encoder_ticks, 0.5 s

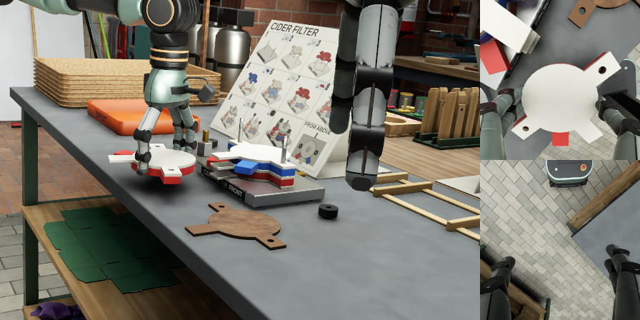R joints 43 -17 72 -13 -115 -84, 600 -108 230, 0 0 -100, 0 100 0, 126, tips 0 -75 146, 12 74 147, -12 74 147. L joints -19 42 111 39 -87 85, 331 397 51, 0 0 -100, -32 -95 0, 95, tips 0 57 146, 12 -55 147, -12 -55 147. Torso joints 813. Base. Camera 572 -516 317, -12 96 -27, 99 15 9
2537,1859,2862,1895,738,1090,126,0,-75,146,12,74,147,-12,74,147,1827,2526,3313,2491,1062,3018,95,0,57,146,12,-55,147,-12,-55,147,813,0,0,2048

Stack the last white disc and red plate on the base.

2537,1859,2862,1896,738,1089,126,0,-75,146,12,74,147,-12,74,147,2035,2563,3233,2567,925,3066,80,0,13,139,12,-20,144,-12,-21,144,813,0,0,2048
